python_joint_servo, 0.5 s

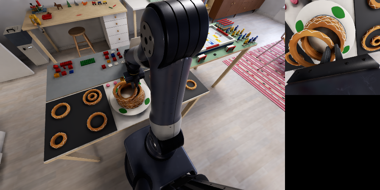R joints 1 22 105 1 54 -2, 416 -2 138, -1 1 -100, 1 -100 -1, 16. Torso joints 482. Base. Camera 5 125 694, 50 -22 -84, -40 -92 0
arm.servo_j([0.014, 0.378, 1.835, 0.014, 0.940, -0.029])
arm.gripper.move(0.016)
torso.move(0.482)
base.move(0.000, 0.000, 0.000)

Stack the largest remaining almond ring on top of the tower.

arm.servo_j([0.093, 0.398, 1.805, 0.006, 0.949, -0.103])
arm.gripper.move(0.013)
